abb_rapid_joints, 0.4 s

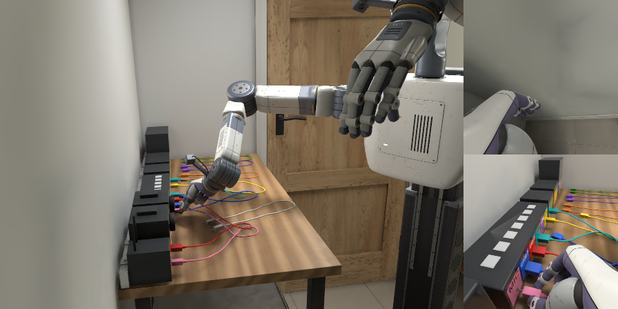R joints 95 61 -126 102 -133 94 8, 516 -508 40, 50 -34 -80, -56 -83 0, 3, tips 16 33 125, 16 56 125, 7 45 63, -10 42 56, -22 42 51. L joints 111 35 -72 85 76 -98 47, 602 170 433, 0 0 -100, -100 0 0, 96, tips 15 12 123, 21 -106 124, 4 -106 125, -13 -107 122, -28 -104 102. Torso joints 698. Base. Camera 1104 463 551, -61 -74 -29, -77 64 -2
T_ROB_R: MoveAbsJ [95.0,61.3,-125.6,102.3,-133.0,93.8,8.0], vmax, fine, tool0;
T_ROB_R: g_MoveTo 2.9;
T_ROB_R: Set_thumb [15.9,32.9,124.6];
T_ROB_R: Set_index [16.0,56.3,125.5];
T_ROB_R: Set_middle [6.6,45.3,62.8];
T_ROB_R: Set_ring [-10.0,42.3,56.2];
T_ROB_R: Set_little [-22.0,42.1,51.1];
T_ROB_L: MoveAbsJ [111.2,35.2,-71.6,85.5,76.3,-97.8,47.3], vmax, fine, tool0;
T_ROB_L: g_MoveTo 96.0;
T_ROB_L: Set_thumb [15.1,12.0,123.1];
T_ROB_L: Set_index [21.1,-105.7,124.2];
T_ROB_L: Set_middle [4.0,-106.2,125.3];
T_ROB_L: Set_ring [-12.5,-106.9,121.5];
T_ROB_L: Set_little [-28.1,-104.4,102.2];
Set_torso [697.9];
Set_base [0.0,0.0,0.0];

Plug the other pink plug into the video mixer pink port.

T_ROB_R: MoveAbsJ [94.8,61.0,-125.5,101.3,-133.0,93.3,7.5], vmax, fine, tool0;
T_ROB_R: g_MoveTo 0.0;
T_ROB_R: Set_thumb [18.1,44.5,121.1];
T_ROB_R: Set_index [17.5,46.9,122.2];
T_ROB_R: Set_middle [6.6,45.4,63.2];
T_ROB_R: Set_ring [-10.1,42.4,55.9];
T_ROB_R: Set_little [-21.6,42.2,51.3];
T_ROB_L: MoveAbsJ [111.1,35.1,-71.7,85.3,76.3,-97.8,47.2], vmax, fine, tool0;
